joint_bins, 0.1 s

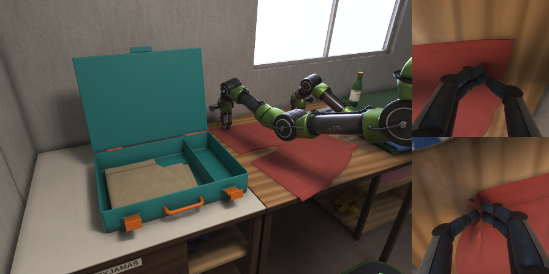R joints -17 47 71 -13 -81 -161, 742 -44 17, -3 0 -100, -100 7 3, 2, tips 0 -10 142, 12 9 144, -12 9 144. L joints 11 61 44 13 -69 161, 825 339 29, -2 0 -100, 99 -14 -2, 0, tips 0 3 143, 12 -3 146, -12 -3 146. Torso joints 404. Base. Camera -257 949 620, 80 -37 -46, -43 -90 -1

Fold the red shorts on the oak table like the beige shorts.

128 128 128 128 128 128 0 128 128 128 128 128 128 128 128 128 128 129 126 128 129 128 21 128 135 128 128 121 129 128 121 129 128 128 128 128
